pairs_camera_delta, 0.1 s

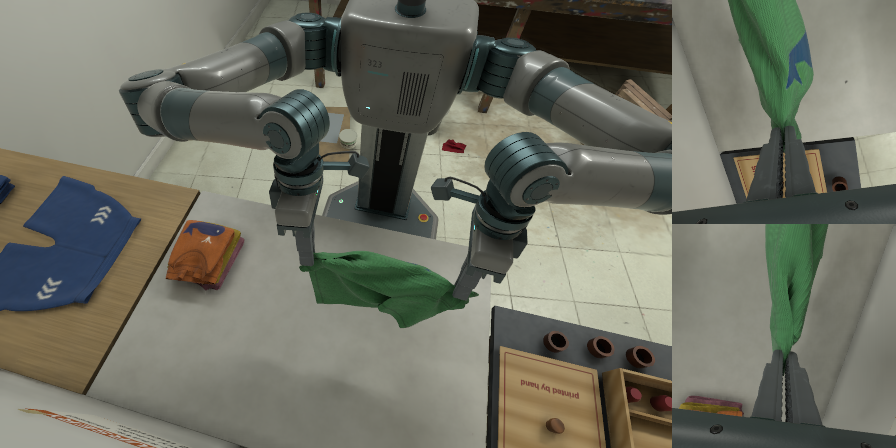R -51 57 629, 1 71 71, -13 70 -70, 5. L 218 113 608, -3 69 73, 32 -68 66, 4. Base. Camera 875, -2 -52 -85

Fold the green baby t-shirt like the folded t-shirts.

R: position x=-11 y=+10 z=-11 rotation rx=-0.7 ry=+0.0 rz=+1.2 grip=-5 | L: position x=-4 y=-2 z=-15 rotation rx=-1.6 ry=-3.6 rz=-3.6 grip=-4 | base forward=+0 left=+0 turn_left=+0.0
